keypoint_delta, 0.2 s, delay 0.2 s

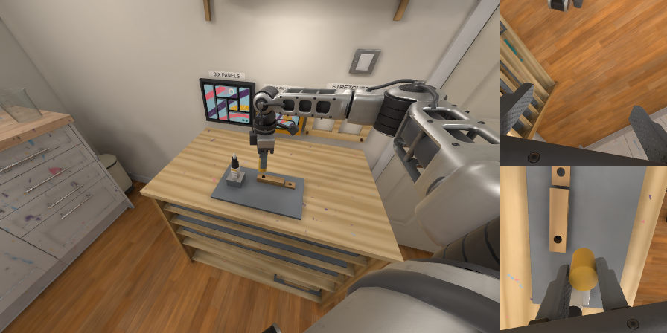R 43 366 451, 0 100 0, 3 0 -100, 28. L -363 223 14, 0 100 0, -89 0 -45, 110. Base. Head -27 41. Camera 515, 0 65 76, 100 0 0

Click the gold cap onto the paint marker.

R426441527500500472498500528 L500500500 B500500500
